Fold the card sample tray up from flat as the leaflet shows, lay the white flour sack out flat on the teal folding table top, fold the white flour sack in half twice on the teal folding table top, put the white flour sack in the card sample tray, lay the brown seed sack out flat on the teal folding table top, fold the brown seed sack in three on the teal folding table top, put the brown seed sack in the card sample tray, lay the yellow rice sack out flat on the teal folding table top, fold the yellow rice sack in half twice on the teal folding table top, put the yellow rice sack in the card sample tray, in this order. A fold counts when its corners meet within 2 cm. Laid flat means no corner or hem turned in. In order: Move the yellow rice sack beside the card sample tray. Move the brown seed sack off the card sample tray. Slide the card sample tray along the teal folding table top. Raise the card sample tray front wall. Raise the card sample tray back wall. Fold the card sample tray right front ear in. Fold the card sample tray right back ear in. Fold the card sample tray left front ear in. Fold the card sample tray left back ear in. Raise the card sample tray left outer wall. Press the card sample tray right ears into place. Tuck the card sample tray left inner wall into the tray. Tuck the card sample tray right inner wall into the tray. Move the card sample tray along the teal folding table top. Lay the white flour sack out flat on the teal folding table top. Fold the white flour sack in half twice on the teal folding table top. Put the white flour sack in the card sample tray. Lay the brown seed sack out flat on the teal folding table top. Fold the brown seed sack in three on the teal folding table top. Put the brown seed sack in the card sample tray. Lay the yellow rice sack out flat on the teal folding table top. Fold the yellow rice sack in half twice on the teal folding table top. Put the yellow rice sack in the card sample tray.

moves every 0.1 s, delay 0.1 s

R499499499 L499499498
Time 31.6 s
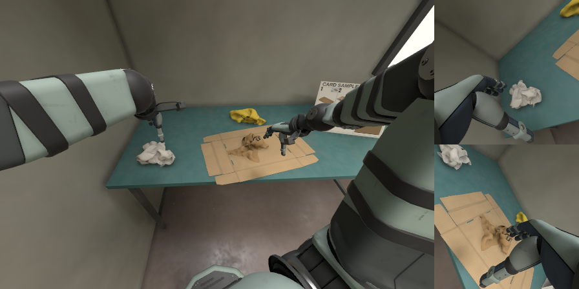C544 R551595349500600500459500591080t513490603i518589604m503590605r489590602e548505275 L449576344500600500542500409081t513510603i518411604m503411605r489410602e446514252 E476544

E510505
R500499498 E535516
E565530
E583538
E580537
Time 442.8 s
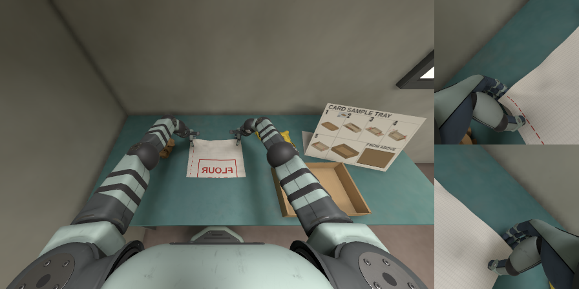C555 R529678379483595474499526597045t512511605i517568605m504569605r489568602e547596305 L459678376517595474501474404045t513490604i518432605m503432605r490432602e441597303 E500555

R520485491e537501499 L481483495e475493499
R520478492 L483475497
R518471494 L484470496
R516468491501498501500 L484468492502502499500
R514469487504496501500 L484470487504504499500
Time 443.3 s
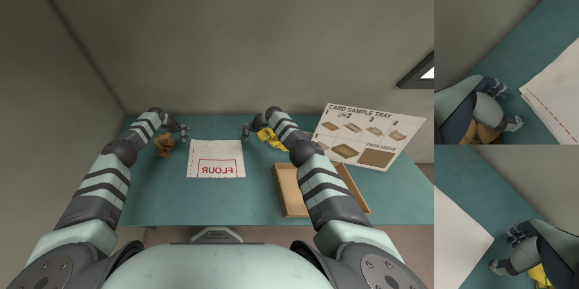C555 R539666378483595475499526597045t512511605i517568605m504569605r489568602e565593304 L449667376517595475501474403045t513490604i518432605m503432605r490432602e424592302 E500555

R513475480508492502500 L486476480507508498500
R511481474510488503500 L490481474511512497500
R510483469512485503500 L490484469513514497500
R510482465514484504500 L490482466514516496500
R511483461515483504500 L489482463515517496500e458501456
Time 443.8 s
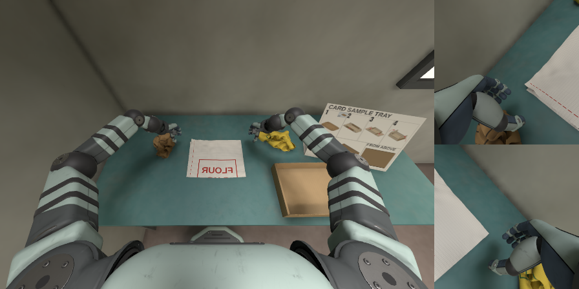C555 R546654369483598487482510598045t512511605i517568605m504569605r489568602e592594293 L442655365517598487484490402045t513490604i518432605m503432605r490432602e398591288 E500555

R511483461516482504500 L488482462516518496500e463499454
R509485469513485504500 L490485469513514497500
R505492484 L495492484506507498500
R501498497501498501500
hold
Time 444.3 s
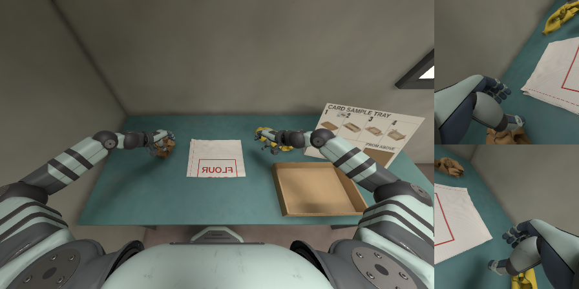C555 R551646354479598505457486589045t512511605i517568605m504569605r489568602e611593275 L437647351521598506459514410045t513490604i518432605m503432605r490432602e381589269 E500555

hold
hold
L500498496
R500498496 L500498496
R500498497 L500498497
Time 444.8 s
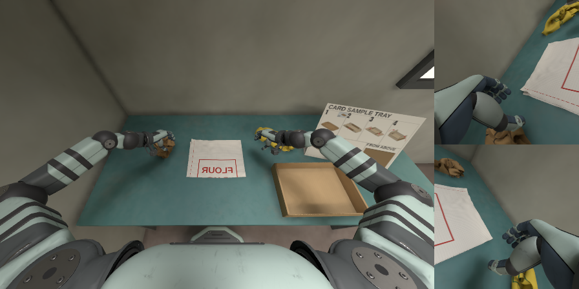C555 R551646354479598505457486589045t512511605i517568605m504569605r489568602e612593274 L437647351521598505459514410045t513490604i518432605m503432605r490432602e381589268 E500555

R500499498 L500498498
hold
hold
R487510490498507498500t500504500i500498500m500498501r500498500 L512510507499506503500t500498500i500502500m500502500r500502500
R473520482495515496500t500507500i500495500m500496501r500495500e488516509 L524520516498511507500t500495500i500505500m500505500r500505500
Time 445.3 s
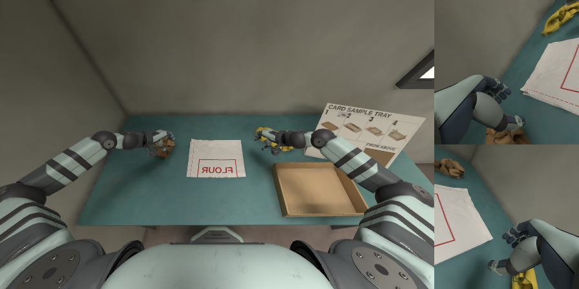C555 R551646353479598505457486589045t512511605i517568605m504569605r489568602e612593273 L437647350521598505459514410045t513490604i518432605m503432605r490432602e381589268 E500555

R468525480493517495500m500495500r500495500e481520515 L530524521498513508500i500505500m500505500r500505500
R468524481493517495500i500495500m500495500r500495500e477520519 L530525521498513508500t500495500i500505500m500505500r500505500
R468523481494517495500t500504499i500498500m500498499e472520522 L529524519498513508500t500499500i500501500m500501500
R468523479494517495500t501514497i500492499m500496499e465521524 L528523518498512509500t501490498i500506499m500503499r500502500
R469524479493517495500t500500499i500499500m499500500e457521525 L529523518498512508500t500499500i500502500m500501500
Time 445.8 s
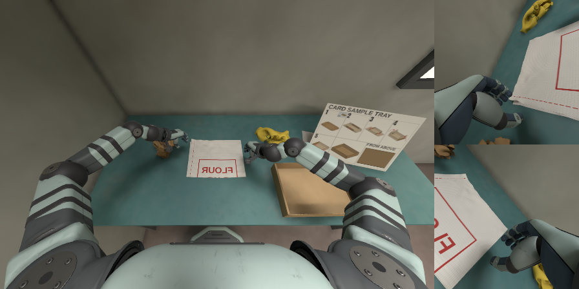C555 R535659343488599498485500599032t513518605i517562605m504563605r489562602e602602281 L451659360508600497438503421034t513484604i518438605m503438605r490438602e397593286 E500555

R470523481493517495500t501507499i500495499m500497500 L528523517498512508500t500497500i500503500m500501500
R472521483494515496500t500493501i500502500m500499500e451513524 L526521516498511507500t499502501i500499501
R475518485495513496500m500499500e455502524 L522519514499510506500i500499500m500501500
R479517486496512496500i500503501e459486527 L519518511499509506500
R485518489497509497500e469485521 L513519507499506505500e566503509
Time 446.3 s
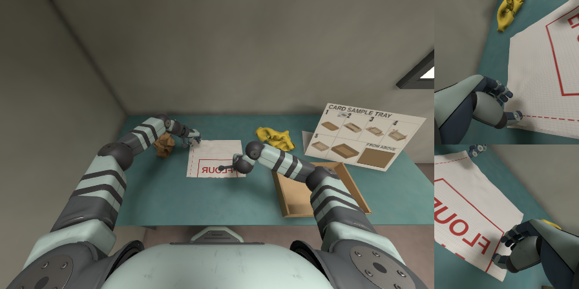C555 R520671332495599489515511598026t513520604i517559605m504560605r489561602e578610293 L465672370494599492423490437030t513481605i518440606m503439605r490439602e426594302 E500555

R491519493498506498500e480493511 L509520504500503503500e562511500
R495520495498503499500e490498504 L504517502e542516494
R499517498 L501515498e516515493
R502510498500498500500 L496515491500496500500e490508498
R504502499500496500500 L495507486500494500500e474500502
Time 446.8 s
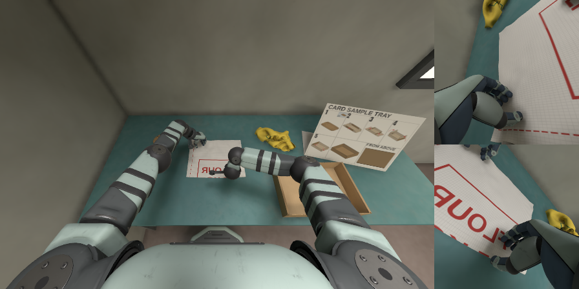C555 R515682330497599486525514596030t513518604i517561606m503560605r489561602e567607299 L469682374489599492420486442029t512482605i518440605m503440605r490439602e450599303 E500555

R504500500500495500500 L494504483499496501500i500498501m500498501e467501500
R504500501500495500500 L493503483498497502500e467504497
R505500500500495500500 L493502483498495501500e467506494
R508500499500492500500 L492502478499492501500e460510489
R511499500500489500500 L491502472499489501500
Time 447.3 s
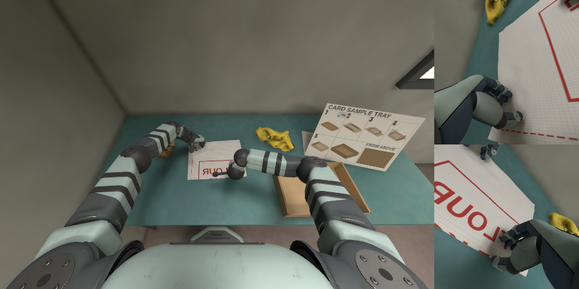C555 R517683330498599486516514598029t513518604i517560605m503560605r489561602e573606298 L469683369490599491425487435030t512482605i517439605m503439605r490439602e433599302 E500555

R511499501500488500500 L490502469499488501500
R511500501500487500500 L491501469499488501500
R510500502500488500500 L493501470499488501500
R509500502500488501500 L494501470500487500500i501500500
R508500503500488501500i500502499 L495501469500487500500e480510482
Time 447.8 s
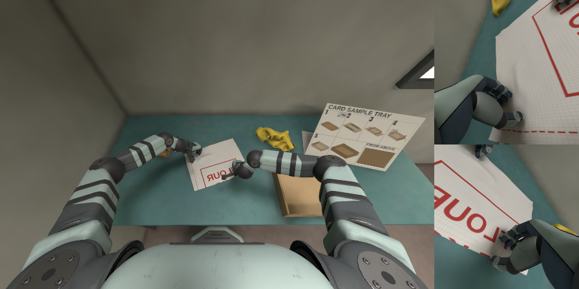C555 R523682331502599486494514599029t513518604i517560605m503560605r489561602e583600296 L465682354492599489441486421031t512482605i517439606m503439605r490439602e413603293 E500555

R507500503500488500500 L496501469499488501500e484510483
R506500504500488500500i501502500 L497501470499488501500
R505499504500488500500 L497501470499487501500
R503499504500488500500i500500501 L498501470499488501500
R503500504500488500500 L500501470500488500500i500501500
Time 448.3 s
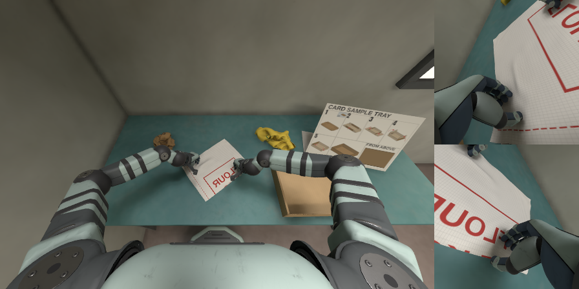C555 R527682334504599487471514595030t513518604i518561605m503560605r489561602e589596295 L465683339495599487461487409031t512482605i518439605m503439605r490439602e404607285 E500555

R502500505500488500500e502499499 L501501470500488501500m500500501
R501500504500488500500 L501501470499488501500
R500500504500488500500 L502501470499488501500e501512491
R499500504500488500500i500501500 L504501471499488501500
R498500504500488500500 L505501471499488501500
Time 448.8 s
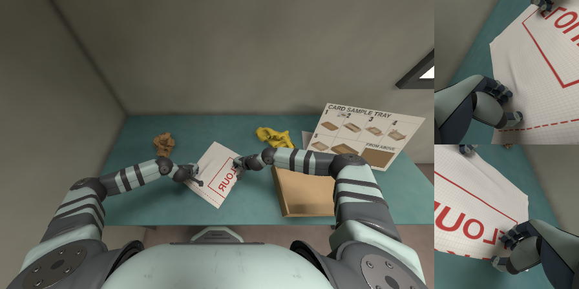C555 R528682337507599488450514586030t513518604i518560605m503560605r489561602e591594295 L467683323498599487483486402030t512482605i518439605m503440605r490439602e401611280 E500555

R497500504500488500500 L506501471500488500500
R496500504500488500500 L507502472500488500500
R495500503500489500500 L509501473499488500500
R496500502500491500500 L521499476499492497500e532509515
R497500501500494500500i500503500 L521500481499497497500m500498501e530476543
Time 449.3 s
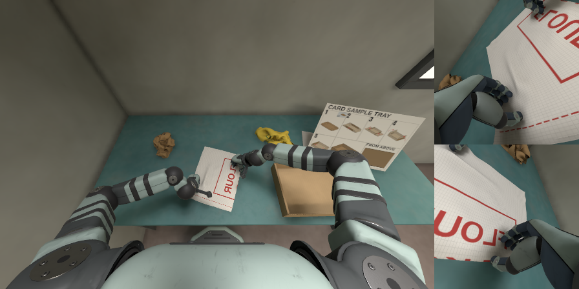C555 R526682339509599490432514572029t513518604i518559605m503560605r489561602e589593297 L472683309502599486505486401030t512482605i518439605m503440605r490439602e410621277 E500555

R498500501500496500500 L500502491499496502500e526453553
R498500501500496500500i500502500 L490502494499494504500m500497501e526454544
R498500500500496500500i500502501 L494502491499495502500e528464530
R497500500500496500500 L498502489499496501500i499499500m500496501e530471523
R495500500500494499500 L501503484498494501500i499499500e545471521
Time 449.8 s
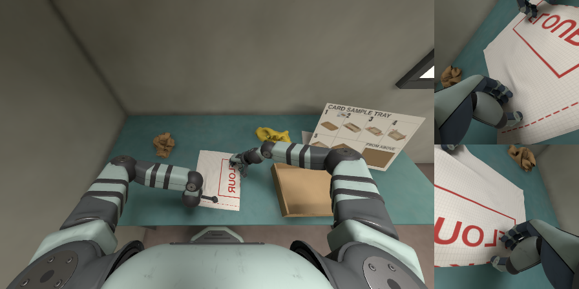C555 R524682340510599491425514565030t513518604i518560605m503560605r489561602e587592297 L475682303503599487514486402029t512482605i518440605m504440605r490439602e424603298 E500555

R494500501500491499500 L506503477498491501500e565471517
R495492500500492500500 L505494480499491501500e561468512
R500478499500496500500 L500481490e536464507
R508469490502503501500 L489471502501505500500e510453507
R517469477504511503500i500499499 L477470509505516500500m500501500e492449506
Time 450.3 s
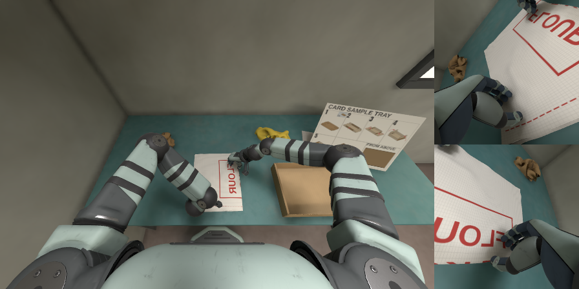C555 R523678340511599492418514556031t513518604i518562606m503560605r489561602e586589298 L477679296504599487527487405031t512482605i517439605m504437606r490439602e451586306 E500555

R521474473505514504500 L472473511506519500500m500502500e474454504
R519479476504513504500 L476479510505516500500e456466499
R517484479503511503500 L478483509505514500500e447472495
R515485482503510503500 L479485509505513499500e442469489
R513487482502509502500 L482486508504512499500e442472484
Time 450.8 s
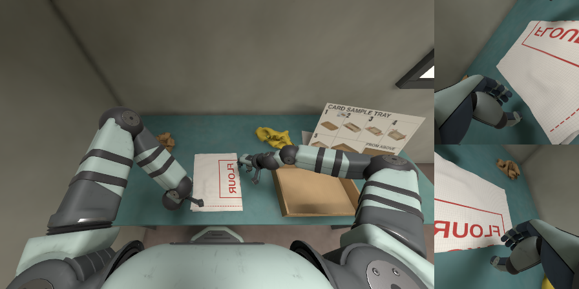C555 R533665329504600498432504573030t513518604i518561605m503560605r489561602e604584286 L464666303501600495498495400030t512482605i517439605m504439606r490439602e436564308 E500555

R513487483502508502500 L485486507504511500500e443478479
R512488484503507502500 L486486507503511500500e448485476
R513488483503508502500 L485486508503511499500e454489474
R517485480503510503500 L480484511505514499500e454489469
R521480475504513504500 L474479514507518499500e452488460
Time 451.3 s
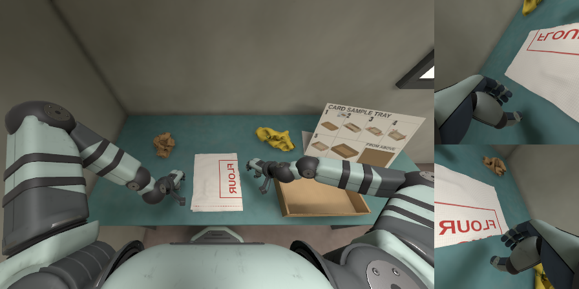C555 R541658321500600503444497583030t513518604i518561605m503560605r489561602e614581274 L455659307501600501478501403030t512482605i517439605m504439606r490439602e409553296 E500555

R518482477504511503500 L478481511506515499500e462490464
R508491488502506502500 L490490504503508499500e483496482
R502499498 L498499501e498500497
Le501501501
hold
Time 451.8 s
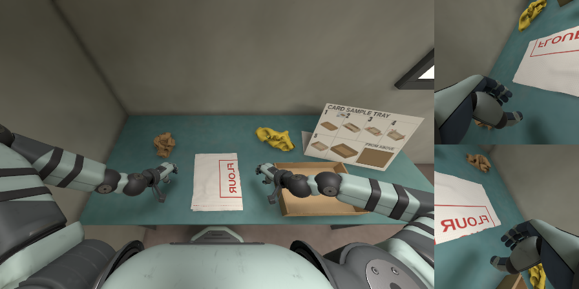C555 R548652314496600508458491590030t513518604i518561605m503560605r489561602e621579261 L447653313504600508459509409030t512482605i517439605m504439606r490439602e394549284 E500555

hold
L499499497501500500500
hold
R499500499
hold
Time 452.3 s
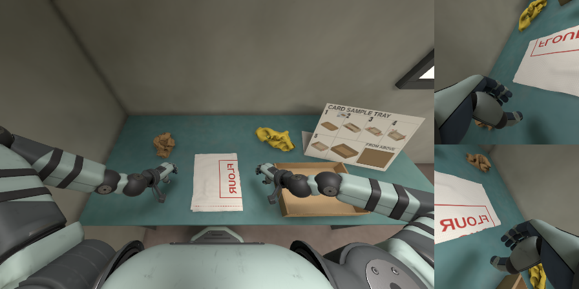C555 R547652313496600508457491590030t513518604i518561605m503560605r489561602e621579260 L447653312504600508459509409030t512482605i517439605m504439606r490439602e393550283 E500555

hold
R500500499
hold
B499500500
B492500500
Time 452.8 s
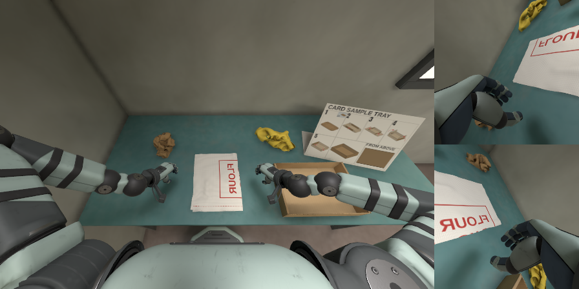C555 R547653313496600508457491590030t513518604i518561605m503560605r489561602e621579260 L447653312503600508459509409030t512482605i517439605m504439606r490439602e393550282 E500555

B478501500
B463502500
B452502500
B445502500
B443503500
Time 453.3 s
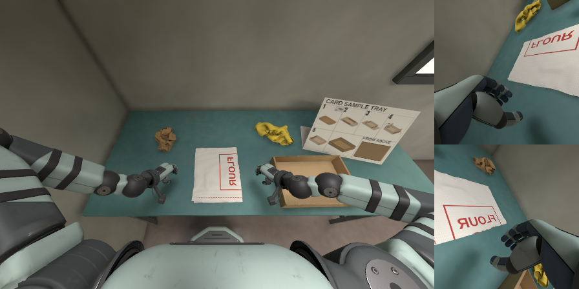C555 R547652311496600508457491590030t513518604i518561605m503560605r489561602e621579258 L447653311503600508459509409030t512482605i517439605m504439606r490439602e392550280 E500555

B447503500
B456502500
B468501500
B482501500
hold
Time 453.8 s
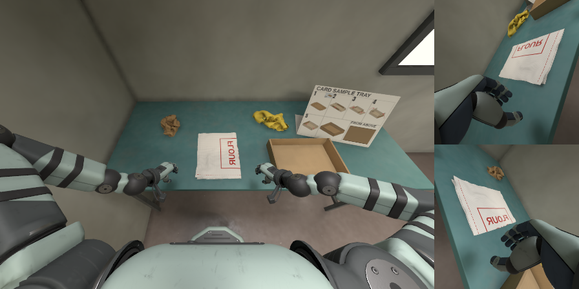C555 R547652314496600508457491590030t513518604i518561605m503560605r489561602e621580263 L447653313504600509459509409030t512482605i517439605m504439606r490439602e393550285 E500555

hold
hold
hold
hold
hold
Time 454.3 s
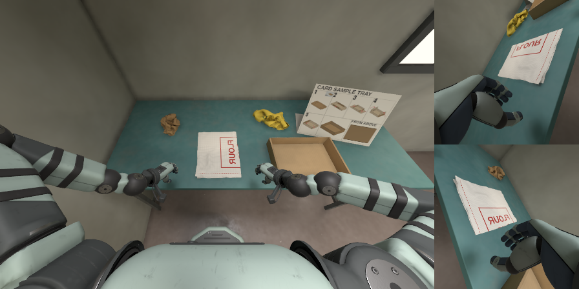C555 R547653313496600508457491590030t513518604i518561605m503560605r489561602e621579259 L447653312503600508459509409030t512482605i517439605m504439606r490439602e393550281 E500555

hold
hold
hold
hold
Le494504495
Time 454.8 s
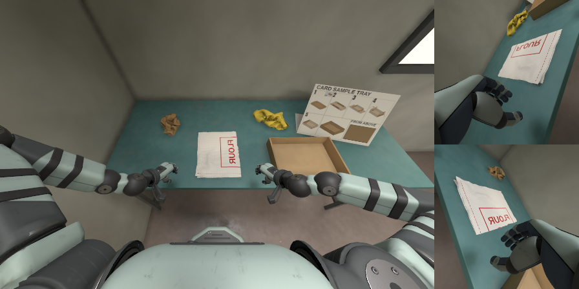C555 R547653313496600508457491590030t513518604i518561605m503560605r489561602e621579260 L447653312503600508459509409030t512482605i517439605m504439606r490439602e393550282 E500555

Le483512486
Le477518480
Le478521479
Le481522480
L500499500e484522481
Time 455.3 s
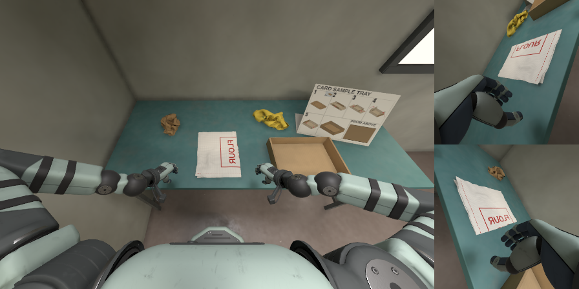C555 R547652313496600508457491590030t513518604i518561605m503560605r489561602e621579260 L447653312504600508459509409030t512482605i517439605m504439606r490439602e385557275 E500555

Le487523482
Le489520484
Le492517487
Le493517489
Le494517489
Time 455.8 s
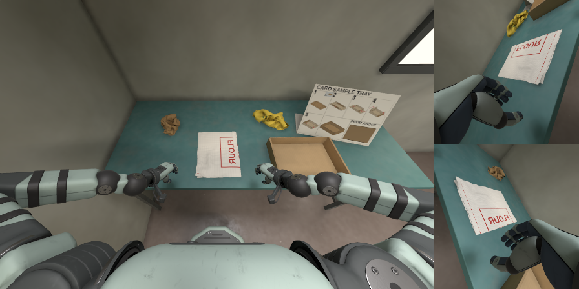C555 R547652313496600508457491590030t513518604i518561605m503560605r489561602e621579260 L447653312503600508459509409030t512482605i517439605m504439606r490439602e378568265 E500555

Le496515490
Le496514491
Le498512493
Le499511494
L501499499e499512494
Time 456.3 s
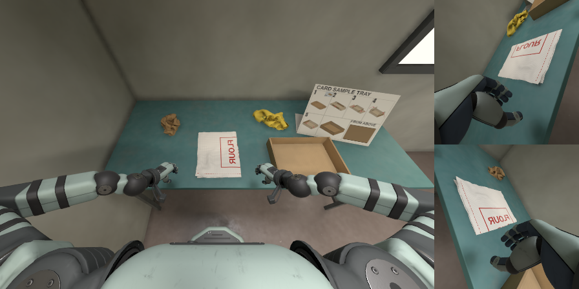C555 R547653313496600508457491590030t513518604i518561605m503560605r489561602e621580261 L447653312503600508459508409030t512482605i517439605m504439606r490439602e375576259 E500555

Le498511494
Rt500499500i500502500m500502500r500501500 L501500500t500501500
R491508506498501499500t500496500i500504500m500504500r500504500 L511508506498500501500t500504500i500497500m500496500r500496500e508513517
R479521516494501497500 L524520515495499502500
R472529523492501496500 L532529522493498503500
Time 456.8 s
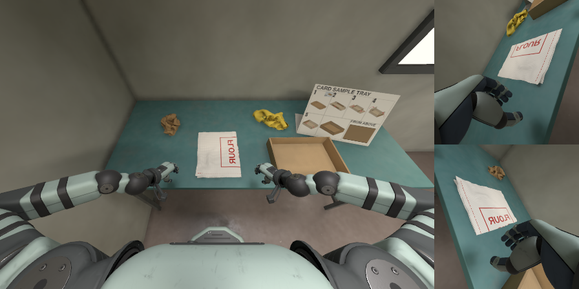C555 R546654315496600507458492590033t513517604i518563605m503562605r489563602e620580265 L449654314503600507459507409032t512483605i517438605m504438606r490438602e376582261 E500555

R470530525492502496500 L534530525492498503500
R470529522493502497500 L535529522492498503500
R470527519493502497500e457515539 L534528519493498504500
R475526515494501497500e462516529 L528526515494499503500
R480525512495501498500e469516519 L522526511495499502500
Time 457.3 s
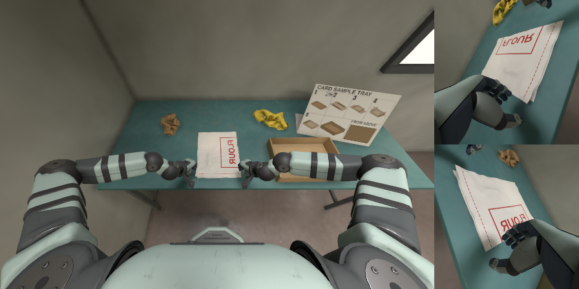C555 R530670326503600492461509592038t513514604i518565605m503564605r489565602e599587290 L466671325497600492463491408038t512486605i517436605m504435606r490435602e397592286 E500555

R489524507 L512524507
R496522502500500499500 L504522502
R500515489502500500500 L500515489502500500500
R501505475503500502500 L499506475503500499500e490511488
R502501466505500502500 L497503466504500498500e484509484
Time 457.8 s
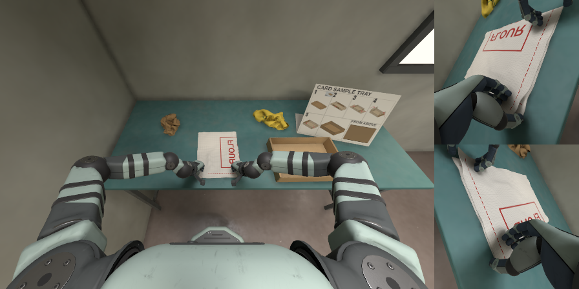C555 R524682328505599488462513591038t513514604i518565605m503564605r489565602e590594295 L473683327495599488464487408037t512486605i517436605m504436605r490435602e406598291 E500555

R502501466506500502500 L497503465505500498500i501500500e484507484
R500502476508500503500e516512482 L498504475508500497500
R499502489511501505500e514516480 L499505487511500496500
R500503495514501505500e510519480 L498505493513499496500
R501503497515501505500e504522482 L498505494514499496500e499518487
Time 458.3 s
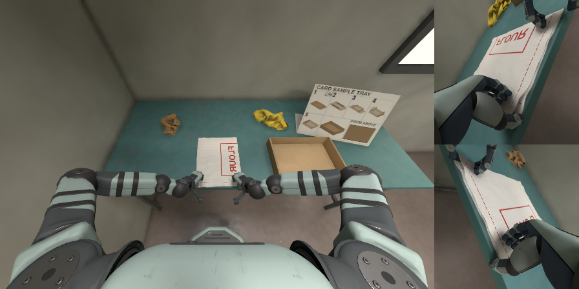C555 R525684316500600502462498592038t513514604i518565605m503564605r489565602e598600287 L473684316500600502463502407038t512486605i518436605m504435605r490435602e398602284 E500555

R502503497515501505500e498526483 L498506495515500495500e503526483
R501504498516501505500e494530482 L497506495516500495500e507528484
R501505498519501506500e489533482 L497507495518499495500m500501500e513530486
R501506497521501506500e485534482 L497508496521498494500e517533484
R501504497517501505500 L497507496517499496500
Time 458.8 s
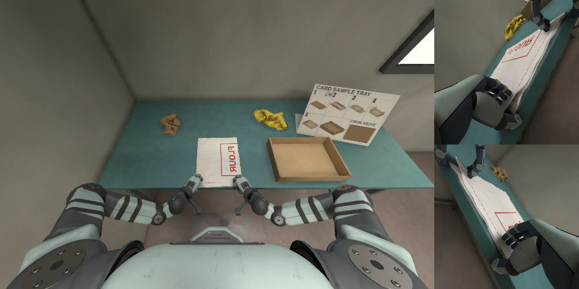C555 R525686315491595531464468588038t513514604i518565605m503564605r489565602e597614277 L473686315509594531466533412040t512487605i518435605m504434605r490435602e401615276 E500555

R500502499509501502500m500500501 Li499500500m500503500
L498502499i499501500
L498501500t500498499i499502500
Lm500504499
Lm500505499
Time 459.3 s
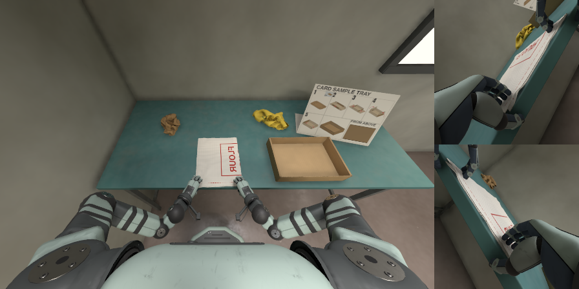C555 R525686315487588545466453582038t513514604i518565605m503565606r489565602e593621273 L472687314513588545468547418040t513487604i517434605m503434605r490435602e405621273 E500555

Li500502500
R499500499501500501500t500501500i500499500m500497499r500498500 L498501499501499500500t500499500m500503500r500502500
R499500498505500501500t500505500i500496500m500494499r500495500 L499502498505499499500t500500501i500505500m500505500r500505500e503510490
R499501496509501502500r500495500e493514488 L499502496509498498500m500505500e505516482
R499501495511502502500t500504500i500496500m500495500r500495500e492518481 L499502494511498498500i500505500m500506500r500505500e507519479
R499501495512502502500t500503500i500497500m500495500r500496500e491519478 L500503494511498499500i500505500m500506500r500504500e509518478
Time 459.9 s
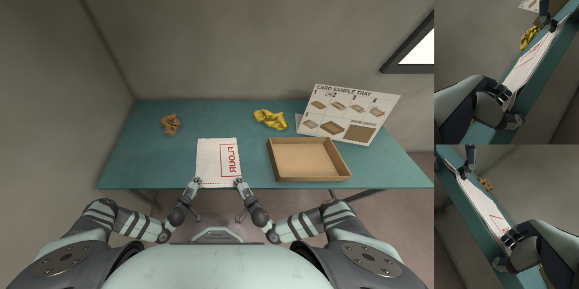C555 R525687314486583553468445577031t513518604i518562605m503561605r489561602e592624271 L473687313514583554470555422038t513487605i517437605m503437606r490439602e406625269 E500555

R500501495512502502500t500503500i500496500r500497500e490518478 L500502495511498499500i500505500m500506500r500503500e509517478
R500501495512503503500t500503500e489516479 L500502495512498498500i500506500e510516478
R499501496512503503500t500503500i500499500r500497500e488516479 L499502495512498498500t500487497i500507498m500504498r500503500e512516477
R499501496511502502500t501515496i500492498m500495498r500496500e488514481 L499502495511498498500t500497500i500503500m500503499r500501500e512514479
Rt500501500i500498500m500499500r500500499e493508488 L499502496t500496500i500503500e508509487
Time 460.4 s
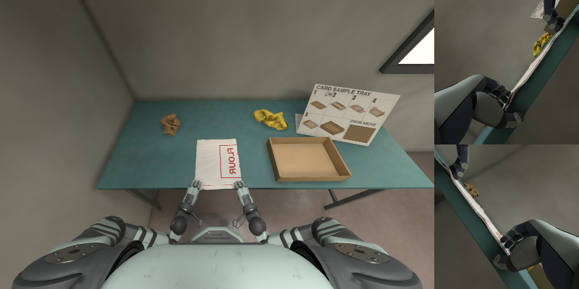C555 R524687313485569571474428564022t513522604i518558605m503557605r489556602e586634259 L473687312514569571474572435028t513482604i517441605m503442605r490444602e412634257 E500555

Rt500505499i500497500m500498500r500499500 L500501498502499500500t500495499i500504499m500502499r500502500
R500500500501500500500t500501500i500499500r500497500 Lt500492498i500507498m500504499r500504500
Rt499496501i500501501m500501501r500502500 L499500500500500500500t500492498i500507498m500505499r500505500
Lt500496499i500505499m500503499r500503500
Rt499494501m500502500r500503500 Lm500502500
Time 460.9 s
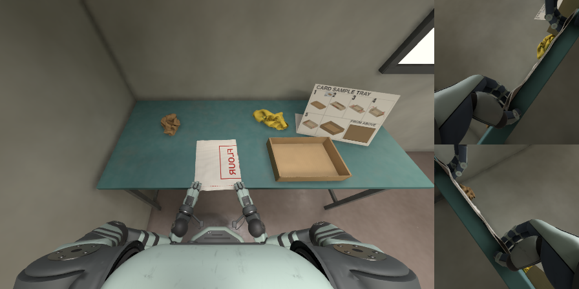C555 R524687312484566573474425561018t513525604i518556605m503555605r489555602e584636256 L473687311514566574476574438022t513477603i518443605m503444605r490448602e414636254 E500555

Rt500498501 Lt500497500
Rt500502500i500497500m500497500r500499500
R500499499t500506500i500493500m500495500r500495500 L499500500500500500500i500505500m500502500
R500498498t500506500m500495500 L500499499501500500500t500496499m500503499r500502500e499501495
R499497497501500501500t500505500i500492499m500494500r500495500e501501493 L500498499i500506499e499502493
R499497497t500499500i500491499m500494500r500495500e501502491 L500498498501500500500t500495499m500503499r500503500e499501494
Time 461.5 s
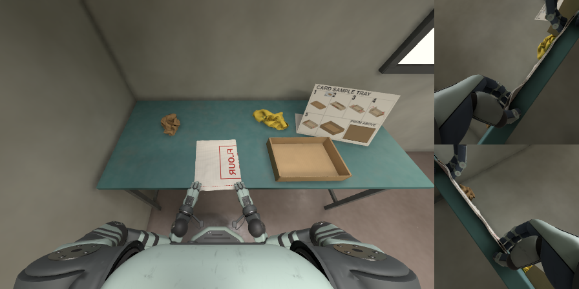C555 R524686312484566574474425561015t513525605i518554606m503553606r489553602e584636256 L473687311514566574476575438020t513477604i518444606m503445605r490449602e414637253 E500555

R500498497501500500500i500492499m500494500r500495500e501502493 L500498498e499501494
R500498498501500500500i500492500m500494500r500495500e501501494 L500498498501500499500m500502500e499501494
R499498497501500500500i500492499m500494500r500495500e500501493 L500497498502500499500i500503499e499501494
R499497497501500500500i500491498m500493499r500495500e500501494 L500497498t500497500i500503500m500502500r500501500e499501494
Ri500492498m500493499r500495500e501501494 L500497497t500498500e498500494
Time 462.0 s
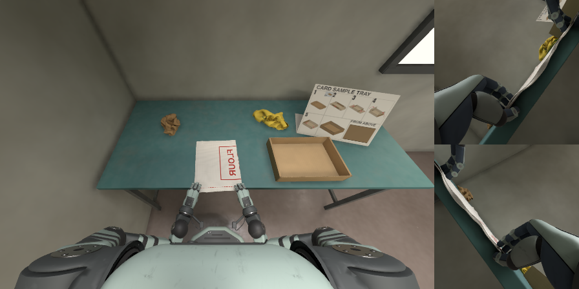C555 R524685311484564575475424560008t513525605i518546607m503545606r489546602e585636252 L473686310515564575477576440012t513473603i518449604m503448604r490451602e413637250 E500555

R500498498t502519494i498488495m500494496r500494500 L500497498t500497500i500502500r500501500e497500495
R500498498t504535484i497480490m501491494e502500495 L500497498t500496499i500503499m500502500r500502500e497500495
R501498498t506542474i497475485m502488492e502500494 L500497498t500495499i500504499m500503500r500502500e498500496
Lt500495498i500504499r500502500e499500497
R500499499t507540474i497473484m502487492 Lt500495498i500504499m500503499r500502500
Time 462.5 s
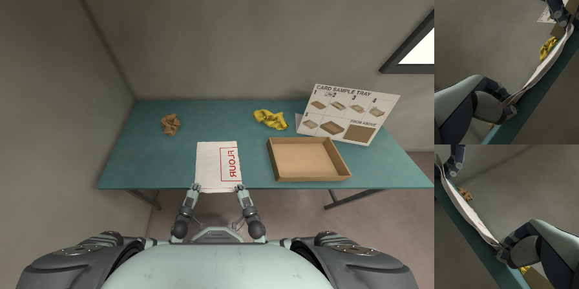C555 R524684310484564575475424560000t513529604i517542605m503541605r489539602e586636249 L473685310515564576477576440004t514468602i518452604m503451604r490454602e412637247 E500555

Rt507540474i497473483m502486492 Lt500494498i499505499m500503499
Rt507541474i496473483m502485492 Lt500493498
Rt506541473i496473483 Lt501491497i499506498m500503499r500501500
Rm502484491 Lt501490496i500507497m501504499r500502500
R500499500m502484490 L500500500t501489496i500508497
R500500501t506542473 L500501501t501488496i500509497m500504499
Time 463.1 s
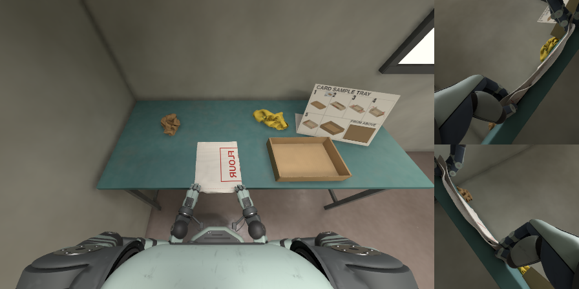C555 R524684310484564575475424560000t513530604i518541605m503541606r489538602e586636249 L473685310515564576477577440000t513467602i517453604m504454604r489456603e412637247 E500555

Lt501491497i500507498
L500501501t500496499i500504499m500502500r500502499
Lt500498500
hold
Li500503499
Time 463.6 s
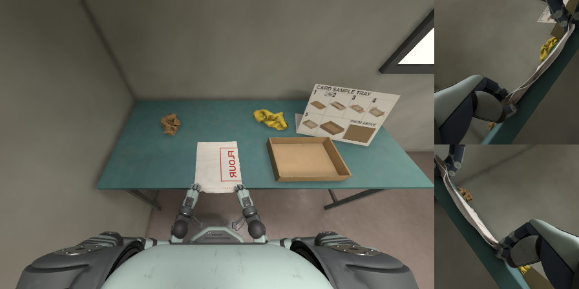C555 R524684311484564575475424560000t513530604i518541605m503541606r489538602e586636249 L473685310515564576477577440002t514468604i518454605m504454605r489458602e412637247 E500555

Lm500502499r500501500
hold
Re501501490
R500499500e501502481
R500499499501500501500e501502478
Re500503478
R500499500e499502478
